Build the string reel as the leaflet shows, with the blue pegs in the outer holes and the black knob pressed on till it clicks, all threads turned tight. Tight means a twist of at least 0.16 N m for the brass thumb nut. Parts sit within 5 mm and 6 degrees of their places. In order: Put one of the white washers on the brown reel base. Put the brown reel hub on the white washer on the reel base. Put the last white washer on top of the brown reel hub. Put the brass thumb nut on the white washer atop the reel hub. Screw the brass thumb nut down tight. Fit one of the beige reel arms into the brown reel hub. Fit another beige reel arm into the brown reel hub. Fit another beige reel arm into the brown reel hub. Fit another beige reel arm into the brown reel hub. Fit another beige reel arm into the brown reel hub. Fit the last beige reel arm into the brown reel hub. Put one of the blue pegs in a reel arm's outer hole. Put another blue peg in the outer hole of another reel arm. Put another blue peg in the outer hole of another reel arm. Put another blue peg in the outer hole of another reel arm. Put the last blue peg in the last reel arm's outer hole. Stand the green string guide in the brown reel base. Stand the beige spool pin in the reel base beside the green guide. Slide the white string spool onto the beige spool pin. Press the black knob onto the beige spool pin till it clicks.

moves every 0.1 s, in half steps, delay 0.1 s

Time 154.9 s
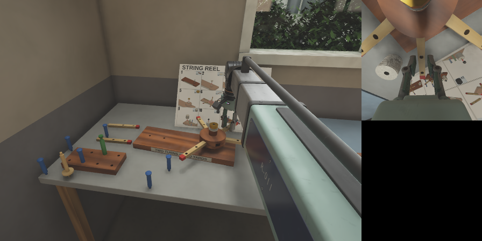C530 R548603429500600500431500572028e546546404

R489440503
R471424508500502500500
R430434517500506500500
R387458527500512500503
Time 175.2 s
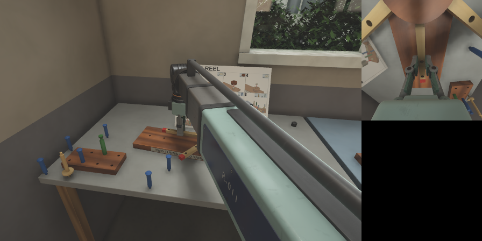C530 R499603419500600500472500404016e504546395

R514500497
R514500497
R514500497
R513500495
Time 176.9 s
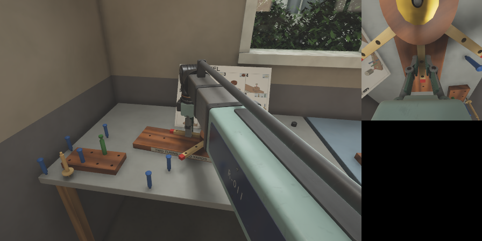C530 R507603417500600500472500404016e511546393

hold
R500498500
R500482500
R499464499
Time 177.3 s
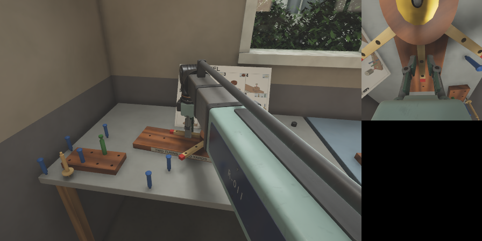C530 R507603417500600500472500404027e511546392

R494440489500496500500
R485428472500488500504
R469438439500460500500
R453462406500430500500
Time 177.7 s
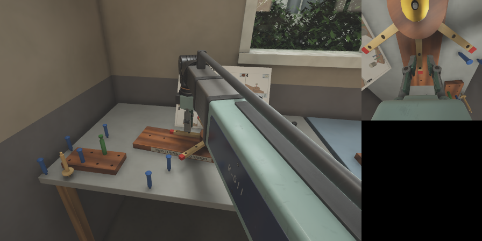C530 R505594415500600500475500403027e510539391

R439492380500402500500
R432510370500388500500
R436520377500396500500
R444522392500416500500
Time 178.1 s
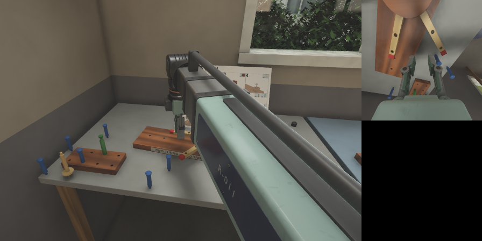C530 R496592396500600500527500404031e503536375

R458518418500446500500
R470514441499470501500
R483508465
hold
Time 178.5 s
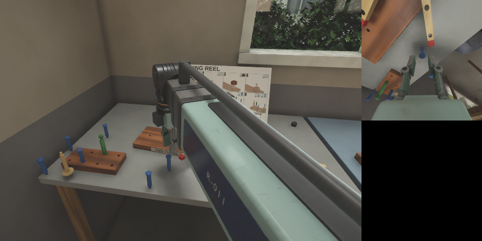C530 R489595383500600500556500417031e497539360

hold
R500500500500500500500
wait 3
R497512503
R499526504
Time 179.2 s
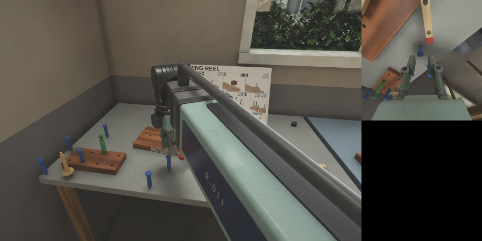C530 R488595382500600500556500417031e497539358

R497552506
R499574504
R499584501
R499582501
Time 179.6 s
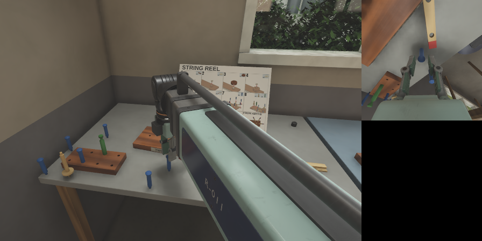C530 R488603382500600500556500417031e496545359

R500562500
R500544500
R500524500
hold
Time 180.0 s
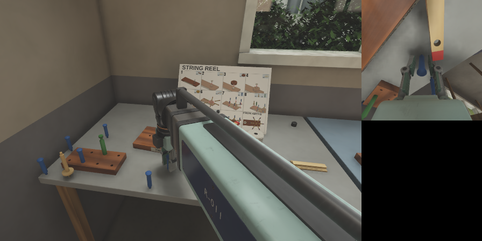C530 R488614382500600500556500417031e496554359

hold
R500500500500500500485
hold
hold
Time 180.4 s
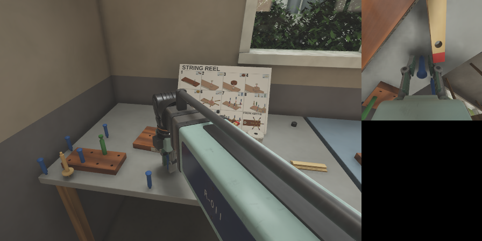C530 R488614382500600500556500417027e496555359

hold
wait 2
R500486500
R497468503
R485444519500496500500
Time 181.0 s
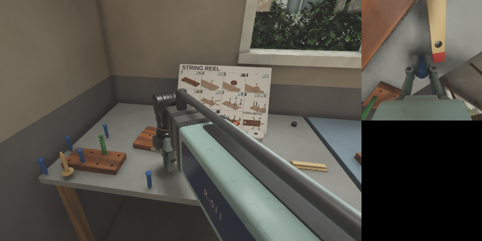C530 R488614382500600500556500417016e496555359

R474428541500488500500
R486424574500472500500
R513426598500454500500
R554434616499432501500
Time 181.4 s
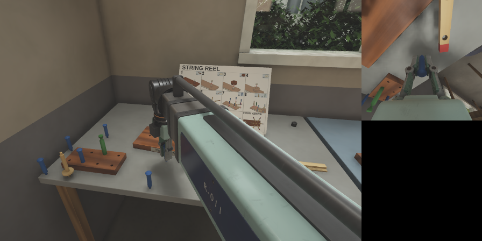C530 R485604388500600500561500421016e494547364

R583444619499412501500
R607452617499398501500
R618460611500392500500
R629466604500390500500
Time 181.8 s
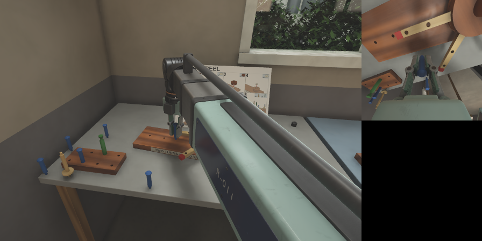C530 R496594406499600499589500454016e502538383

R635474598501390501500
R643486587501388501500
R649496574501390501500
R654504559501398501500
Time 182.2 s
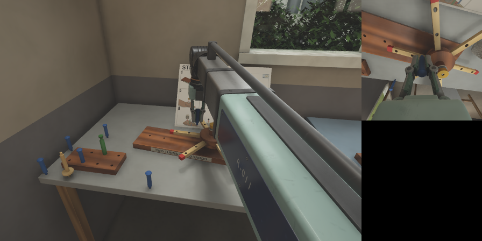C530 R517589423498600499599502513016e520534399

R654510551500412500500
R644512541500434500500
R623512534500454500500
R592510524
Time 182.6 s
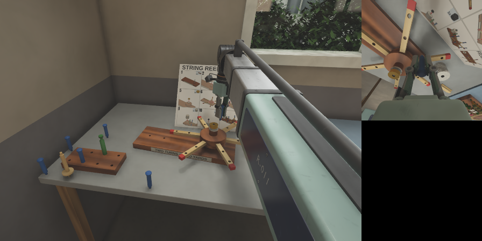C530 R542590432498600498580503560016e542535408

R563508517501488499500
R534504510
hold
hold
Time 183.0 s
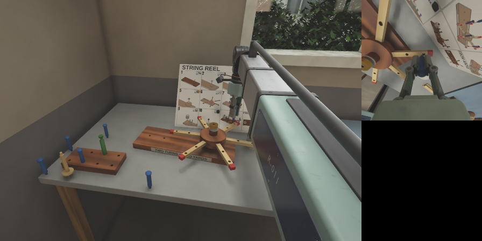C530 R555592435498600498573502569016e553536412

R500500500
R500500500500500500500
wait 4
R501508499
R503514497
